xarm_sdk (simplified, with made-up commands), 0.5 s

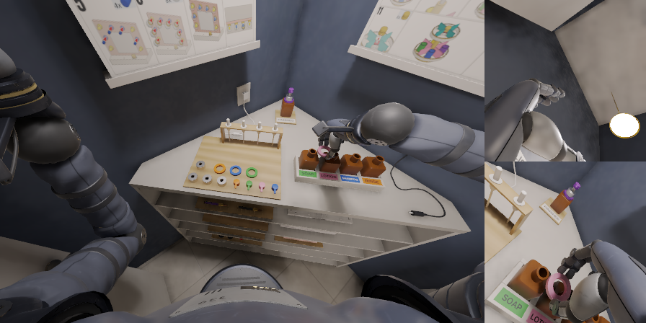R 466 -280 1014, 6 -8 -100, 99 -10 6, 38, tips 15 18 125, 24 71 126, 7 71 126, -10 41 59, -21 41 53. L 344 219 1435, 32 -63 70, 20 -68 -71, 96, tips 15 12 123, 21 -106 124, 4 -106 125, -13 -107 122, -28 -104 102. Camera 126 -4 1394, 62 -3 -78, -4 -100 0
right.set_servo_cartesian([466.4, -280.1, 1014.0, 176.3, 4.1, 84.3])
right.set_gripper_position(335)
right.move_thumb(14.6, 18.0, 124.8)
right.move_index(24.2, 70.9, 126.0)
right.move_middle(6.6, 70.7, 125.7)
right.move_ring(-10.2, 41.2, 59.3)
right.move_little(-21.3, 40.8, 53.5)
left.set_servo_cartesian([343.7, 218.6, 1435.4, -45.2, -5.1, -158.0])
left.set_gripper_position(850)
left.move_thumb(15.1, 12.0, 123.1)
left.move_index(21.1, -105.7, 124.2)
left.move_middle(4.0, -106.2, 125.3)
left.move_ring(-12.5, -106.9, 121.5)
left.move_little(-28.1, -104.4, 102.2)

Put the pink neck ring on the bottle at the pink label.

right.set_servo_cartesian([468.6, -318.5, 1007.1, 175.3, 5.1, 84.2])
right.set_gripper_position(204)
right.move_thumb(15.6, 25.0, 123.8)
right.move_index(23.7, 67.2, 125.4)
right.move_middle(5.9, 68.5, 124.5)
right.move_ring(-10.1, 41.8, 59.7)
right.move_little(-20.8, 40.9, 53.3)
left.set_servo_cartesian([343.8, 218.9, 1435.3, -45.2, -5.2, -158.0])
